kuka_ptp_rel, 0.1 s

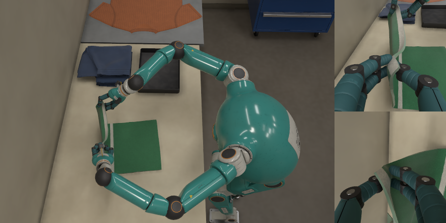R joints 131 46 -81 81 -116 63 59, 733 -2 198, 74 18 -65, -63 -16 -76, 0, tips 0 -10 147, 12 6 148, -12 5 147. L joints 95 74 -39 69 129 -70 29, 669 233 218, 32 -82 -48, -95 -30 -11, 0, tips 0 8 146, 12 -5 147, -12 -5 148. Torso joints 339. Base. Camera 264 1017 1651, 8 -58 -81, -99 -14 0

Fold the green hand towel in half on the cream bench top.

R: PTP_REL {A1 0.20, A2 1.21, A3 0.09, A4 2.45, A5 -0.21, A6 0.74, A7 1.19}
L: PTP_REL {A1 -1.05, A2 1.53, A3 0.23, A4 2.92, A5 0.73, A6 1.29, A7 -1.51}
